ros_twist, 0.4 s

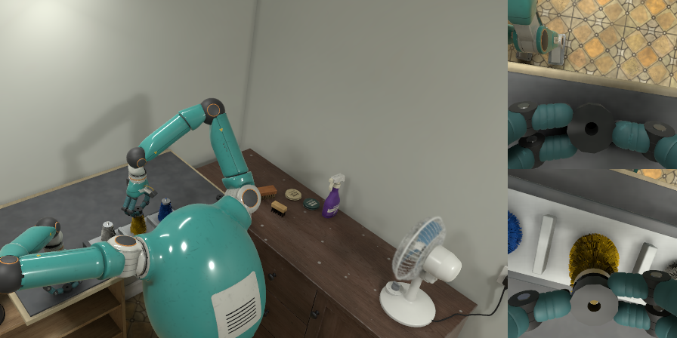R 318 31 144, 1 0 -100, -32 95 0, 24, tips 0 -22 129, 12 18 130, -12 21 131. L 239 350 12, -30 -4 -95, -10 100 -1, 23, tips 0 21 129, 12 -21 130, -12 -17 129. Base. Camera -915 769 1323, 57 -61 -56, -67 -73 11

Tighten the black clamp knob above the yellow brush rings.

right_twist: {linear: {x: 0.002, y: -0.001, z: 0.001}, angular: {x: 0.00, y: 0.00, z: -0.05}}
right_gripper: {position: 0.036}
right_thumb: {thumb_x: 0.000, thumb_y: -0.009, thumb_z: 0.001}
right_index: {index_x: 0.000, index_y: 0.022, index_z: 0.000}
right_middle: {middle_x: 0.000, middle_y: 0.012, middle_z: 0.001}
left_twist: {linear: {x: 0.000, y: 0.000, z: 0.000}, angular: {x: 0.00, y: 0.00, z: 0.00}}
left_gripper: {position: 0.008}
left_thumb: {thumb_x: 0.000, thumb_y: 0.000, thumb_z: 0.000}
left_index: {index_x: 0.000, index_y: 0.000, index_z: 0.000}
left_middle: {middle_x: 0.000, middle_y: 0.000, middle_z: 0.000}
cmd_vel: {linear: {x: 0.000, y: 0.000}, angular: {z: 0.000}}
